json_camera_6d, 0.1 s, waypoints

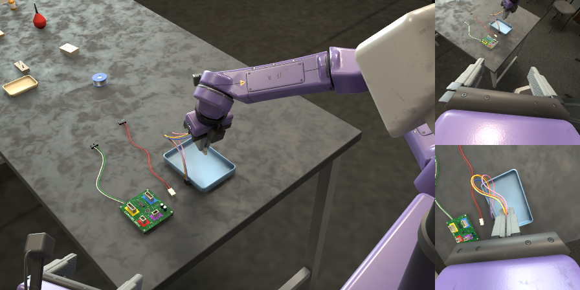R -35 -6 1175, -16 48 86, 86 -36 36, 5. L -162 183 699, 29 -13 95, 94 22 -26, 94. Camera 888, -2 -74 -68
{"right": {"position": [-0.035, -0.006, 1.175], "rotation": [-0.481, -0.801, 0.357, 0.862, -0.355, 0.363], "gripper": 0.005}, "left": {"position": [-0.162, 0.183, 0.699], "rotation": [0.172, -0.968, -0.182, 0.942, 0.216, -0.255], "gripper": 0.094}}

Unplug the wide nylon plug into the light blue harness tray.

{"right": {"position": [-0.023, 0.013, 1.204], "rotation": [-0.478, -0.801, 0.360, 0.864, -0.355, 0.356], "gripper": 0.000}, "left": {"position": [-0.163, 0.183, 0.699], "rotation": [0.173, -0.968, -0.182, 0.942, 0.216, -0.255], "gripper": 0.094}}
